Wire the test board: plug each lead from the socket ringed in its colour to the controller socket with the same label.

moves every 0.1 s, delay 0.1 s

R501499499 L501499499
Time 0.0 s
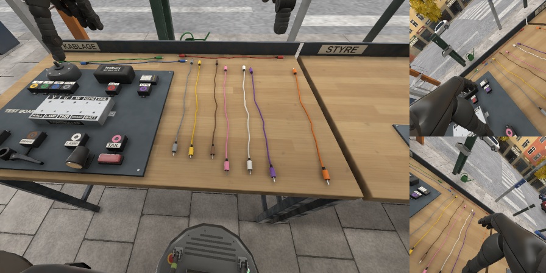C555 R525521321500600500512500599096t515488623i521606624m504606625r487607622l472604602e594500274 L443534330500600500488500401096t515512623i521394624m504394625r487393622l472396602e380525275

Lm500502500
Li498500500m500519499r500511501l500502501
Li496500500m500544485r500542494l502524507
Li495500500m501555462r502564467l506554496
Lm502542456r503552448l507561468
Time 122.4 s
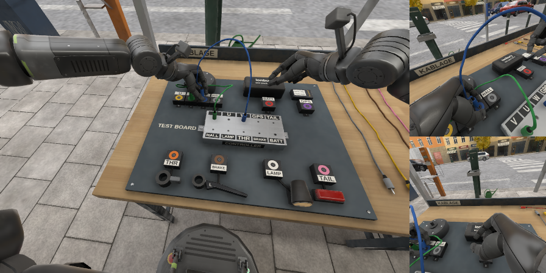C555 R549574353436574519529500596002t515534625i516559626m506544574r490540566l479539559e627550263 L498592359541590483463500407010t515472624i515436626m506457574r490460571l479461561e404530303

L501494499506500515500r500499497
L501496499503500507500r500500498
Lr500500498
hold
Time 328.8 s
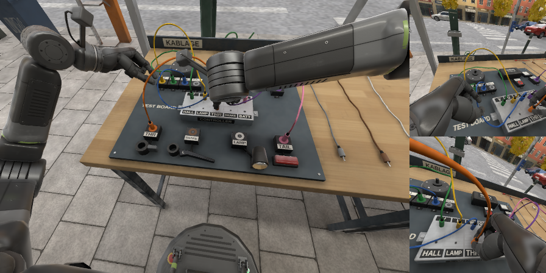C555 R509590344479597516549497587000t515538623i516558625m507544567r490540560l479539554e580520294 L460574357566575495492500400002t515465625i516441626m506456574r490460566l479461559e391588284

hold
Rm500500497l500501498
hold
R501507498499500500500m500501498r499501499l500501499
R501503499500500500500
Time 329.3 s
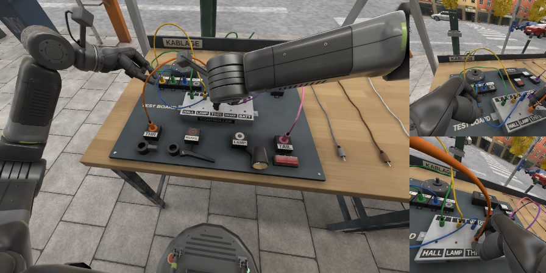C555 R509590344479596516549497587000t515538623i516558625m507544563r491541557l479541551e580520294 L460574357566575495492500400002t515465625i516441626m506456574r490460566l479461559e391588284

R500501499
R500500499500500500500r500502499
R501499499
R501499499
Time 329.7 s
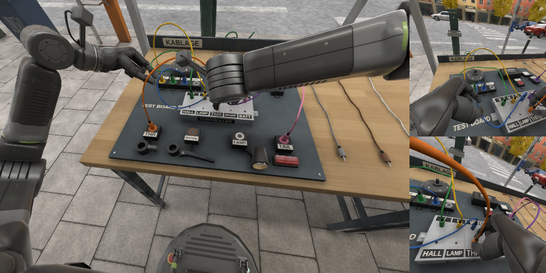C555 R509589344479596516549496587000t515537623i516558625m507545562r490543556l478542551e580519294 L460574356566575495492500400002t515465625i516441626m506456574r490460566l479461559e391588284

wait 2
Rt502519493i503480492
Rt500499500i500499500
Ri500501500
Rt500499500i500501500
Rt500499499i500502499
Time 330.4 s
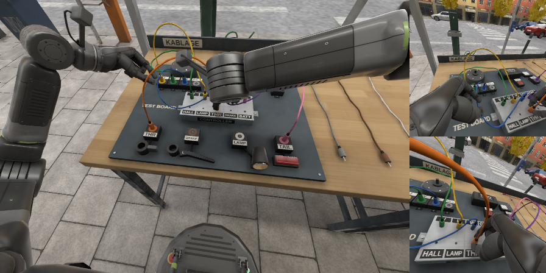C555 R509589344479596516549496587003t515535624i516560626m507545562r490543556l478542551e580519294 L460574356566575495492500400002t515465625i516441626m506456574r490460566l479461559e391588284

Rt500498500i500502500
Rt500497500i499503500
Rt500498500
R502495498t500496500i499503500m500500502r500499502l500499501 L502492497500500501500t500505500i499495500
R506489496i500502500m500498507r500498506l501498505e504492495 L504480494500500503500t500506500i499494500
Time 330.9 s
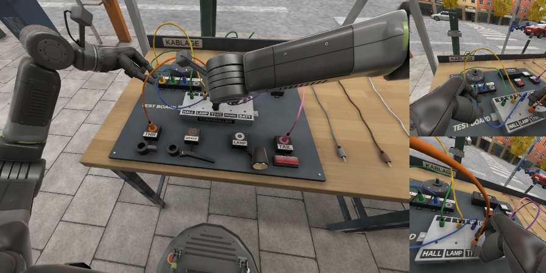C555 R509590344479596516549496587007t515532624i515563626m507545562r490543556l478542551e580519294 L460574356566575495492500400002t515465625i516441626m506456574r490460566l479461559e391588283

R511482493t500497501m499499505r500498504l500499504e509488491 L506467489501501505500
R515476490m499499507r500498507l500499503e515485487 L508458485501501508500
R517470490m499500505l500500502 L509454482501501510500i500499500
R518464490m500500505r500499505 L510450481501501510500
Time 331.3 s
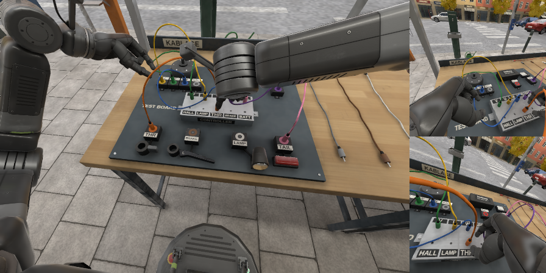C555 R513584342479596516549496587011t514529624i515565626m506544568r490541561l478540555e584515290 L461563353561579495491500400010t515471625i515436626m506456575r490460566l479461559e392581289

R517461490t501500500r500500502l500500502 L509455482501501509500
R516457491500499500500m500500502 L508461484501501508500e508464517
R518455491500496501500l500500502e522486476 L505473488500501506500e502470509
R522454490500494502500m500500501e528489473 Le499483503
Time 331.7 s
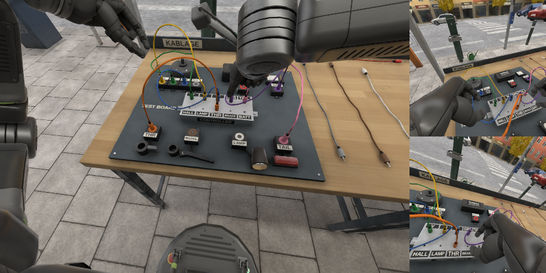C555 R519568338479596516549496587011t515529624i515565626m506543573r490540566l478540557e592509283 L464545346550586496490501400010t515471625i515436626m506456575r490460566l479461559e396566298

R526456488499492502500e533495471 L501496498500500501500
R530460487499491503500l501500501e535502471
R531465487499490503500e535506471
R528471488499491503500
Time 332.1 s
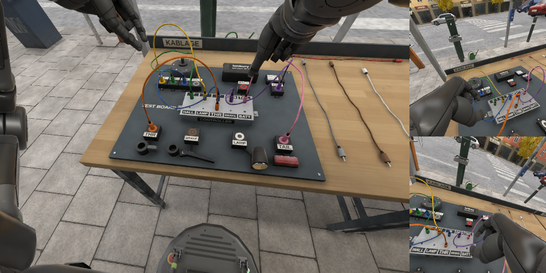C555 R529550334474596513540498592011t515529624i515565626m506543574r490540566l478540559e605506271 L465542345548588495490500400010t515471625i515436626m506456575r490460566l479461559e396561299

R520480491500494502500l500499501
R509490495500497501500
hold
hold
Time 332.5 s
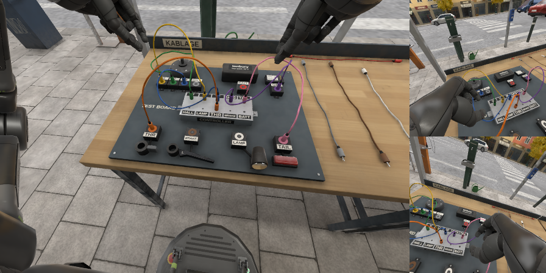C555 R537542330470595510531500595011t515529624i515565626m506543574r490540566l479539560e613509264 L465542345548588495490500400010t515471625i515436626m506456575r490460566l479461559e395561299

hold
R501499499
hold
B501498500
B502493500
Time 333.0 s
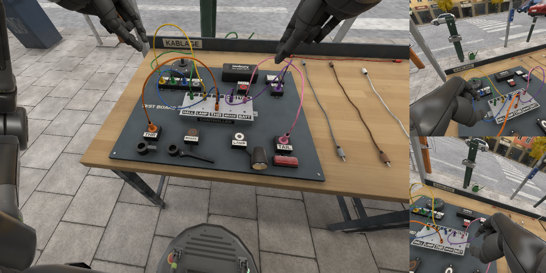C555 R537542330470595510531500595011t515529624i515565626m506543574r490540566l479539560e613509264 L465542345548588495490500400010t515471625i515436626m506456575r490460566l479461559e395561299

B504486500
B506479500
B509471500
B511464500
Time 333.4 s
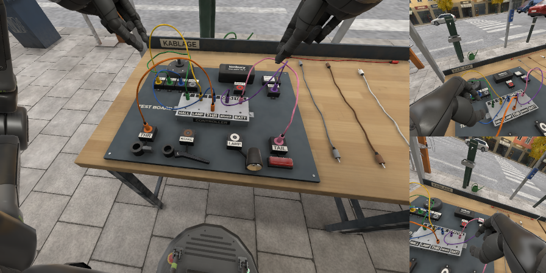C555 R538542331470595510531500595011t515529624i515565626m506543574r490540566l479539560e614509264 L465542345548588495490500401010t515471625i515436626m506456575r490460566l479461559e397561300

B513458500
B515453500
B516448500
B517444500
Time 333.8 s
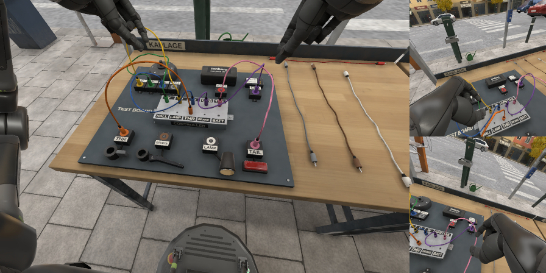C555 R538542331470595510531500595011t515529624i515565626m506543574r490540566l479539560e614509264 L465542345548588495490500401010t515471625i515436626m506456575r490460566l479461559e396561300

B518439500
B519436500
B520433500
B521433500
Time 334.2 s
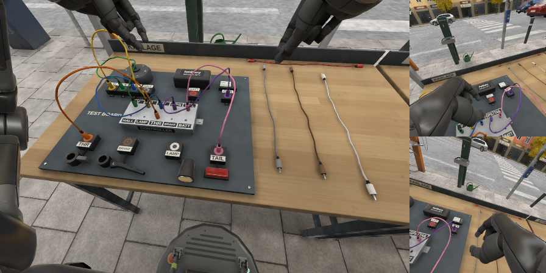C555 R538542331470595510531500595011t515529624i515565626m506543574r490540566l479539560e614509264 L465542345548588495490500400010t515471625i515436626m506456575r490460566l479461559e396561299

B521432500
B521432500
B520434500
B520436500
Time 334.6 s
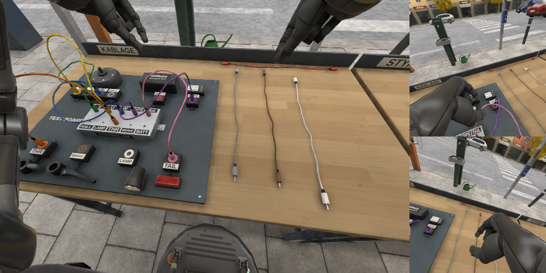C555 R537542331470595510531500595011t515529624i515565626m506543574r490540566l479539560e613509264 L465542345548588495490500400010t515471625i515436626m506456575r490460566l479461559e395561299

B519438500
B518441500
B516446500
B515451500
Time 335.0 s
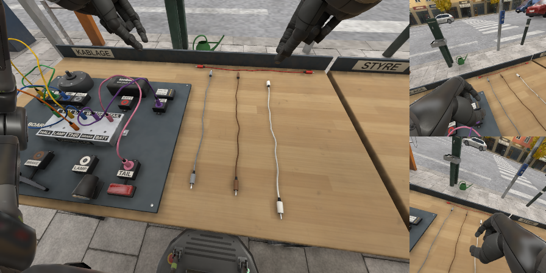C555 R537542330470595510531500595011t515529624i515565626m506543574r490540566l479539560e613509264 L464542345548588495490500400010t515471625i515436626m506456575r490460566l479461559e395561299

B514456500
B512462500
B509469500
B507476500
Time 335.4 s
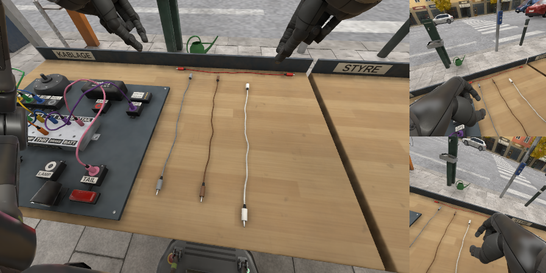C555 R537542330470595510531500595011t515529624i515565626m506543574r490540566l479539560e612509264 L464542345548588495490500400010t515471625i515436626m506456575r490460566l479461559e395561299

B505483500
B503490500
hold
hold
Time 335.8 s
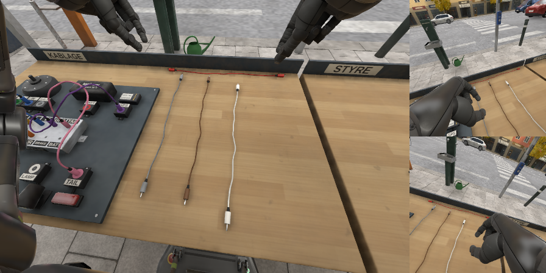C555 R537542330470595510531500595011t515529624i515565626m506543574r490540566l479539560e612509264 L464542345548588495490500400010t515471625i515436626m506456575r490460566l479461559e394561299

hold
hold
hold
R504503507499495497500 L498502491501495504500e493493495
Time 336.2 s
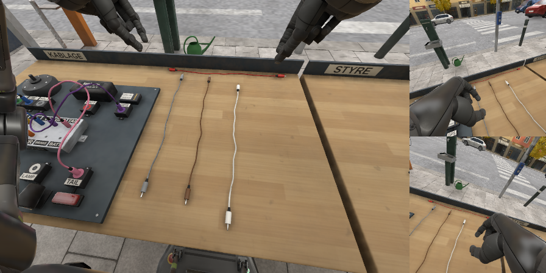C555 R537542330470595510531500595011t515529624i515565626m506543574r490540566l479539560e613509264 L465542345548588495490500400010t515471625i515436626m506456575r490460566l479461559e396561299

R505507516499489493500 L494506482501490509500e484485489
R507511524499483489500 L490509473501485513500e481476486
R508512528499480487500 L488512469500482515500e486471488
R510514531500478485500 L487514467499480517500e490469491
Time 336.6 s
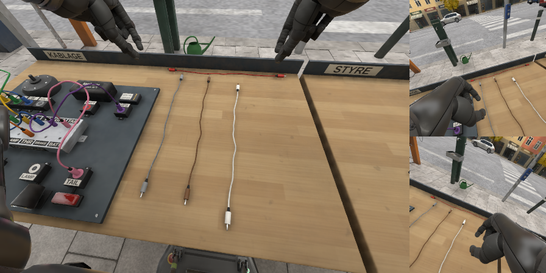C555 R539545336478597505517499598011t515529624i515565626m506543574r490540566l479539560e612511267 L462545339538592502502501400010t515471625i515436626m506456575r490460566l479461559e391556296

R509515533501477485500 L488514466497480517500e497466495
R506515531502478485500 L492513467496481517500e499456494
R503513528503480487500e493505510 L495512470496483515500e501446489
R499513527505481488500e488509517 L499512470495483514500e507438487
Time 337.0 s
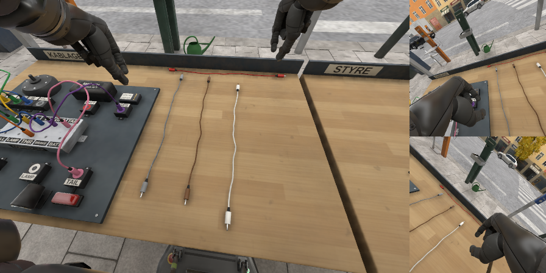C555 R543551350498600501486499599011t515529624i515565626m506543574r490540566l479539560e608515274 L456551326514599506530502405010t515471625i515436626m506456575r490460566l479461559e388541292

R494513529506480487500e485512520 L503513469493482514500e519435490
R489515532506478487500e482512522 L508514468492481515500e533434495
R485516534508477487500 L511516466491480516500e546440500
R482516534509477487500 L514516465490479515500e554450505
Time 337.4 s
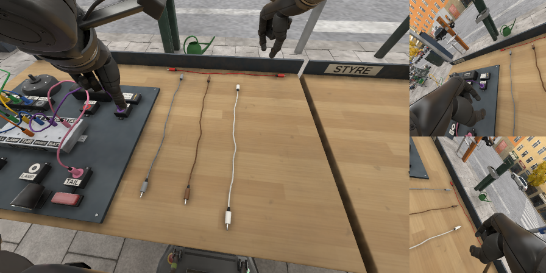C555 R541557362514599509458498591011t515529624i515565626m506543574r490540566l479539560e602519282 L456557314493600499552502415010t515471625i515436626m506456575r490460566l479461559e395516288

R480517533511476487500 L517516464488479515500e559460507
R478516531512476489500 L519516467487479514500e562466505
R474518527512476490500 L523517471486479512500e563473503
R469517524513476491500 L528517475486479511500e564480503
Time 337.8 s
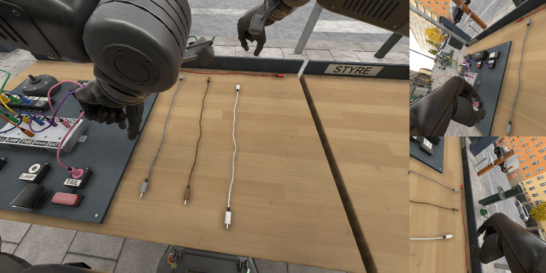C555 R534564377525592529430497571011t515529624i515565626m506543574r490540566l479539560e593525290 L462564299475595479574504433010t515471625i515436626m506456575r490460566l479461559e418497290

R464517520514476491500 L532518478485479510500e563493508
R463517517515476493500 L534519481484480508500e554509516
R461518516515476494500 L535519483483480506500
R463519515514477495500 L532520485484481505500
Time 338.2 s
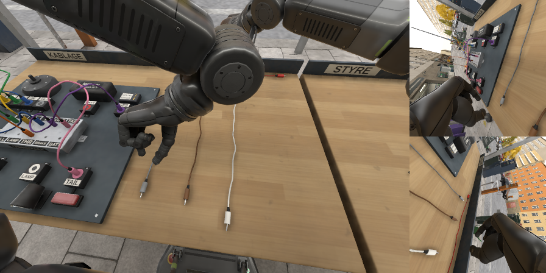C555 R519572387521582554410496542011t515529624i515565626m506543574r490540566l479539560e585532296 L474572289473584452590505457010t515471625i515436626m506456575r490460566l479461559e443494293

R467522513513480496500 L528523487486483504500e527533524
R475525509511484498500 L521526489488487503500e519534523
R483528506507489499500 L514528492492491501500
R489528503504494500500 L508529494495495500500
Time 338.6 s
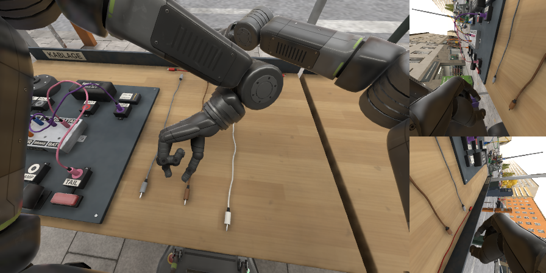C555 R506581393508570571401496515011t515529624i515565626m506543574r490540566l479539560e579543300 L486580283481570431598505479010t515471625i515436626m506456575r490460566l479461559e456506302

R495526500502497500500 L503527497
R499520499 L501521499500499500500
R500510499 L500510499
L499502499
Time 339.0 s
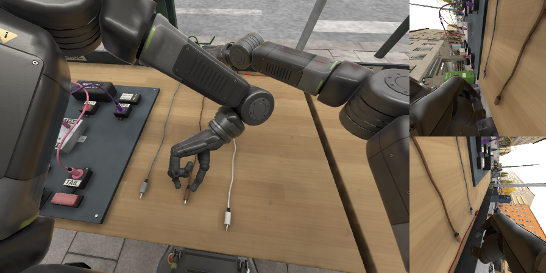C555 R503592395503567574400496508011t515529624i515565626m506543574r490540566l479539560e577552301 L489592281484566427598505483010t515471625i515436626m506456575r490460566l479461559e459514307

L499499499
R500499498
hold
hold
hold
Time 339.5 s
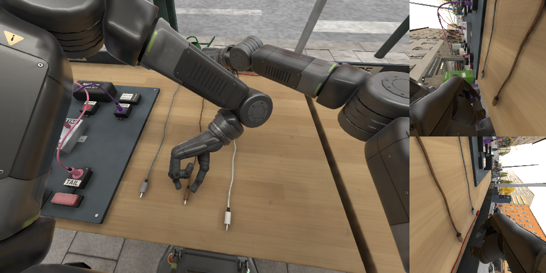C555 R503593395503567574400496508011t515529624i515565626m506543574r490540566l479539560e577552301 L489593282485567427599505483010t515471625i515436626m506456575r490460566l479461559e460515307

R499499499 L499499500
hold
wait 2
R499504498500501500500e499498500 L499505498
R498509497501502500500 L499510498500501500500
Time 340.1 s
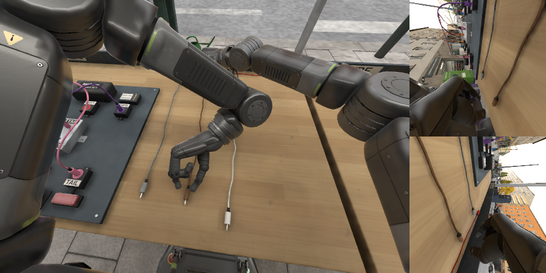C555 R503593395503567574400496508011t515529624i515565626m506543574r490540566l479539560e577552301 L489593282485567427599505483010t515471625i515436626m506456575r490460566l479461559e459515307

R498513498 L499514498
R498515498500501500500 L499515499500501499500
R499516498500501500500 L499516499
R499514498500501500500 L499514499e500516507
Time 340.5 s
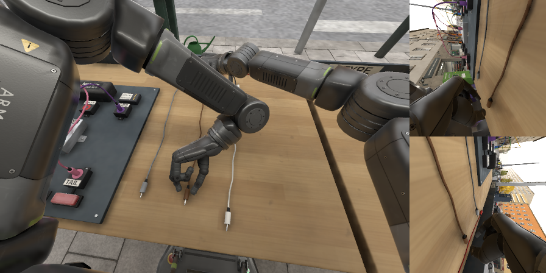C555 R502598394505567574401496510011t515529624i515565626m506543574r490540566l479539560e576553301 L488598281484567427598504482010t515471625i515436626m506456575r490460566l479461559e460518308

R499510498500501500500 L499511499e497516507
R499508499 L499509499e497515506
R500507499 L500507499e499510504
R501505499 L500505499
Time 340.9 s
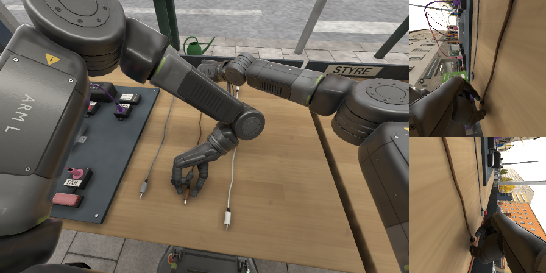C555 R502603394506567574401496511011t515529624i515565626m506543574r490540566l479539560e575556302 L488603281484567427598504482010t514471625i515436626m506456575r490460566l479461559e460524311

hold
Lt503501500
Lt504501500
Rt503502501i501496500 Lt503497500i500503500
Rt502504501i500494500 Lt503496500i501505500
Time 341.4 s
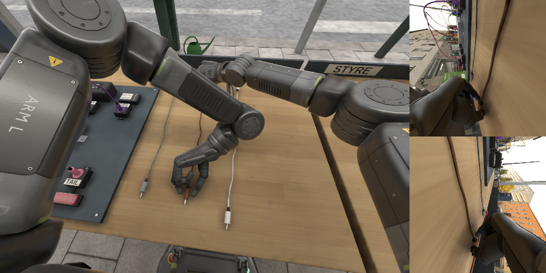C555 R502604395506566575401495511010t513529624i515566626m506543574r490540566l479539560e575556302 L488604282484566427598504482010t512471624i515435625m507456575r490460566l479461559e460525312

Rt502505500i500493499 Li501506500
Rt502507499i501492499 Lt503495500i501507499
Rt502507499i501492499 Lt502495500i501508499
L500504498i501509499
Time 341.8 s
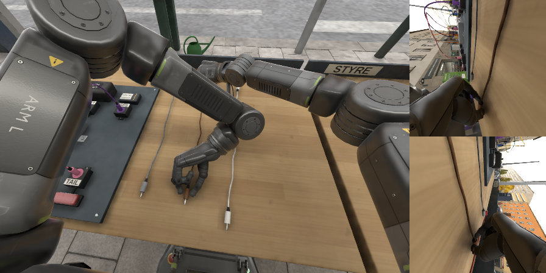C555 R502604395505566575401495511005t513533625i515562626m506543574r490540566l479539560e575556302 L488604282484566427598505482007t513468624i515436626m507456575r490460566l479461559e460525312

Rt502500500 Lt502495500
Rt502503499i501493498l500500499 Lt502495500i501510499
Rt502507497i502489496m500500497r500501498l501501498 Lt502495500i502511499
Rt502511497i502486495r500500497l501500497 Lt502498500
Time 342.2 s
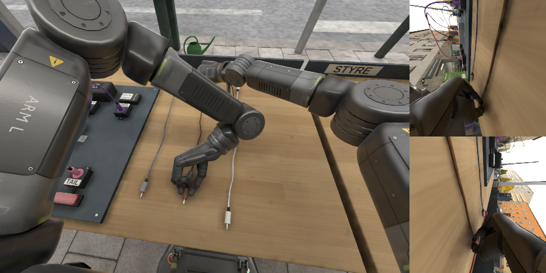C555 R502604395505566575401495511002t514535624i515560627m506543574r490540566l478539560e575556302 L488603282483566427598505482002t513464625i515438627m506456575r490460566l479461559e460525311

Rm500500497r500500497l501501497 Lt502495498i502511496m500500499r500500499
Rt502510497m500500497r500500497 Lt503491497i503515495m500500497r500500497l500500498
Rm500500497r500500497l501500498 Lt503488496i503518494
R502499499m500500497r500500497l500500498 L501501498m500500497r500500497l501500497
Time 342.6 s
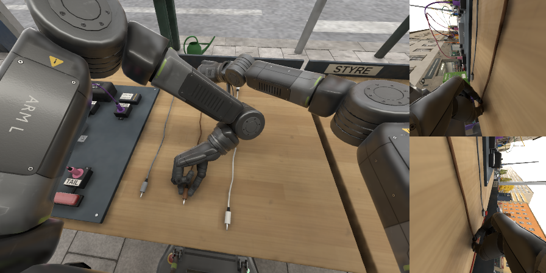C555 R502604395505566575401495511000t514537624i516559626m506544571r490540562l479540556e575556302 L488603282483566427598505482000t514463624i515439627m506456573r490460565l479461559e460525311

R502495498 L501497499i503519494m500500497r500500497
R501490497m500500497r500500497l500500498 L501491500m500500497r500500497l501499498
R500485497t501508497i502489496m500500497l500501498 L501487500t502488496i503517494m500500497r500500497l500500498
R499488496t501505499i501493498m500500497r500501498l500501498 L500489499t501491497i502511496m500500497r500500497l500500498
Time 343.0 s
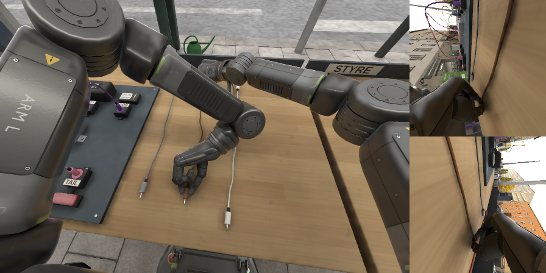C555 R502602394506567574401496512000t514536624i516559626m507544567r491540559l479540554e576555301 L488602282484567427598504482000t514464625i516442627m507456570r490460562l479461556e459523310

R499495497t501504499i501494499m500501498 Lt501493498i502508497m500500497l500500498
Rt501505499i501495499m500501500r499502500 Li501508498m500500497r500499499l500499499
Rm500500501r499501501l500500501 Lt501491498m500500499
Lr499498500
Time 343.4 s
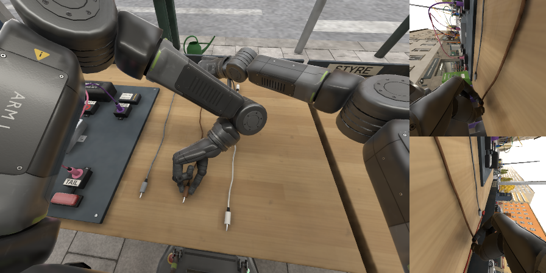C555 R502600394506567574401496512002t514535624i516558626m507545564r490541557l479541552e577554301 L488600282484567427598504482001t514465625i516442626m507456566r491460559l479460553e459522310

hold
hold
R499499498
hold
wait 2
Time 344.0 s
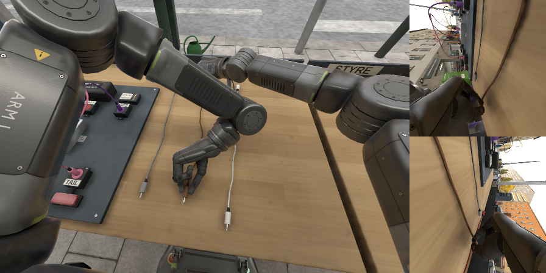C555 R502600393506567574401496512001t514535624i516558626m507544566r490542559l478541553e576554301 L488600282484567427598504482001t514465625i516441627m507456566r490458559l479460553e459522310

R499488499499501499500t501508498i501493498m500500501 L500489500502499499500t501489496i502510497
R499476499497503499500i501492497m500500499 L499477500503497499500r500499499
R499464498495505499500t501509497i501491497r500501499l500500499e493476501 L498465500505496498500m500500499r500499498l500499499
R501461497493506499500e492473500 L497461500506495497500i501511497
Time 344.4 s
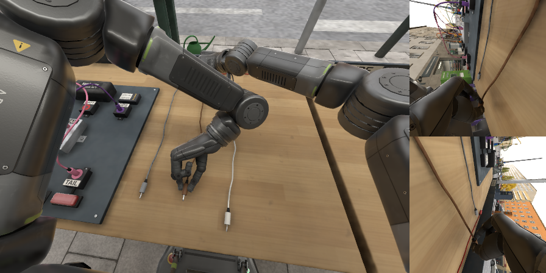C555 R502594393508569572401497514001t514535624i516558626m507544565r490542558l478541553e576551301 L488594282487569429599503485000t515464624i516441627m507456566r490458559l479460553e457518309

R505457497491509500500 L496458501508496497500
R510459495489512501500 L493460503510498497500
R516463494487515503500 L489463505512501498500
R522466493486518504500 L485466506514503498500
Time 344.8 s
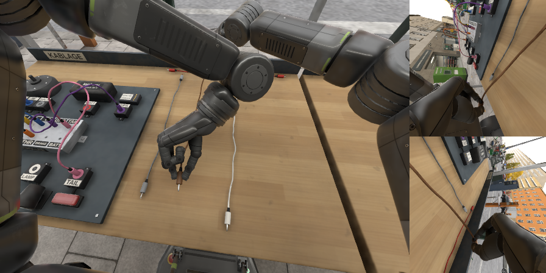C555 R505578392517578560404499528001t514535624i516558626m507544565r490543558l478541552e573540301 L486578284493578438599500489000t514464624i515441627m507456565r490458558l478459552e449506303

R527469492485520506500 L483468507516504498500
R530469490485522508500e504478494 L483470508517505497500m500499499r500500499l500500499e479470470
R531470488485523509500e507479493 L483471510517507497500e481469465
R532471486486522510500e510481492 L483472512517509497500e479475468
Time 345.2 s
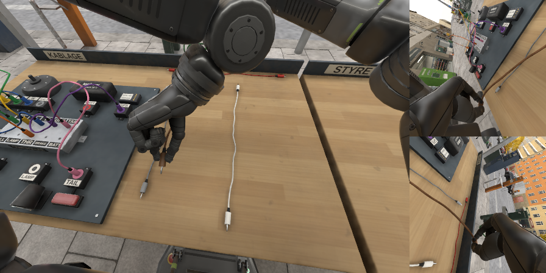C555 R517566388523590536416500555001t514535624i516558626m507544565r490543558l478541552e575531299 L479566288493590458599500483001t514464624i515441627m507455564r490458557l478459552e439493292

R532473484488522511500 L483474516516510497500e475485475
R532475481489522512500 L484476518516511496500
R532477478489523513500 L485476520516512495500
R532476476490523514500 L486476522516514494500
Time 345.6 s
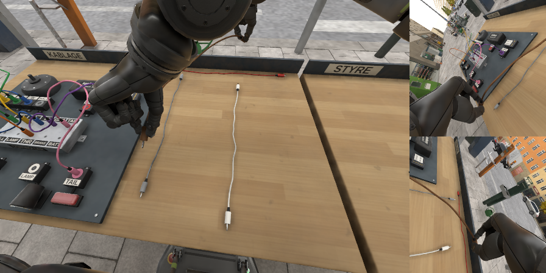C555 R529556380516598513438500578001t514535624i516558626m507544565r490543558l478541552e581524295 L473556296494598481595500469001t514464624i515441627m507455564r490458557l478459551e429486281

R528478474492522514500 L489479523515515494500
R526480472493521514500e531489478 L492480525515517493500e467509495
R523482470493520515500m500501499r500500499l501501499 L495482528515518492500t501488496i502512496e467514498
R519484468494520516500t501510497 L498484530515520490500t501487496i503514495m500500499
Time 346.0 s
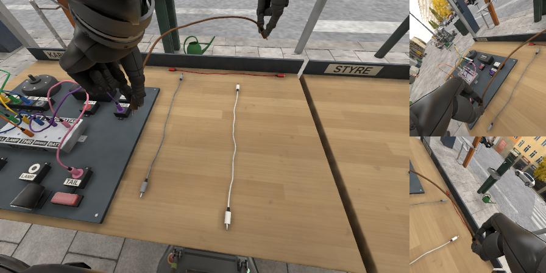C555 R540547370497600500465499594001t514535624i516558626m507544565r490543558l478541552e594519287 L469547308502600503586500448001t514464624i515441627m507455564r490458557l478459551e416487276

R516486466496520517500t501512497i502489497 L502486531514521489500t501485495i503515495r500499499
R514486465497519517500t501513496i502487496m500500499r500501499 L504486532513522488500t501483494i502517494
R510487466498517516500t502514495i502485494 L507488530511522488500t502481493i502518493e468531508
R505489469499515516500t503516494i503483493 L510491528510523488500t503480492i503520492e470538514
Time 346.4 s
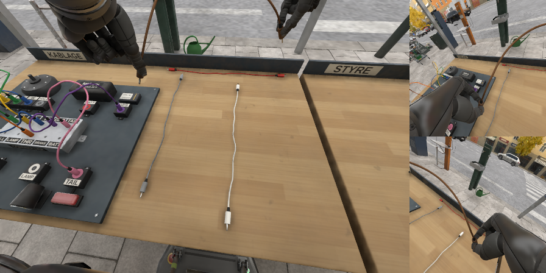C555 R546542356473596499492499600001t513536624i516558626m507545564r490543557l479542551e609518276 L470541322521596518566500425000t514464624i516442627m507455563r490457556l478459551e402495275

R499491473500512516500t503518494i503482493 L515493526509523487500
R494494476500509515500t503515495i503485495m500500499l500500499 L519494524507524486500t503481493
R490495478500507514500t502510497i501490497r500500499e513504484 L523495520505524486500
R487495480501506513500t502508498i502491498e510502486 L526496518505524487500
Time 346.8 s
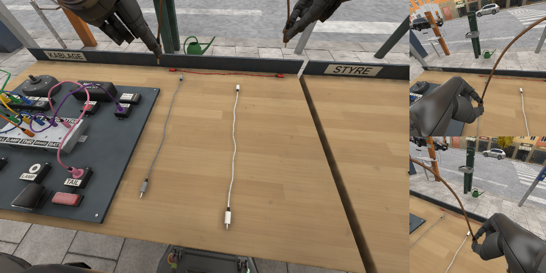C555 R545539346453588505509499600000t514536624i516558626m507545563r490543556l478542551e618520266 L478539333543588517538500407000t514463624i516442627m507455563r490457556l478459551e392509280

R486496482501505513500i501491497e509503488 L526496517504524487500
R486496483502505512500m500500501r500500501l500500501 L526496517502523487500
R488497485502504510500 L522497515500519488500
R491497488501503508500 L518498512500515491500
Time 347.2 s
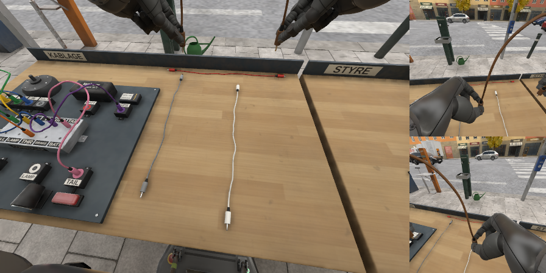C555 R538537339439578511517499599001t514535624i516558626m507545563r490543556l478542551e623522261 L489537340561579504506500400000t514463624i516442627m507455563r490457556l478459551e389518284

R494498492500502505500 L511499507500509494500
Lt502486495i502514495
Lt502491497i502510497
Lt502490497
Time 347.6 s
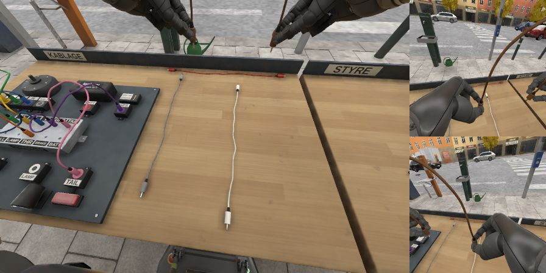C555 R536537336435575513519500598001t514535624i516558626m507545563r490543557l478542551e624522259 L492537342567575497495500400000t514463624i516441627m507455563r490457556l478459551e389522287

hold
Lt502489497
hold
R501499500
hold
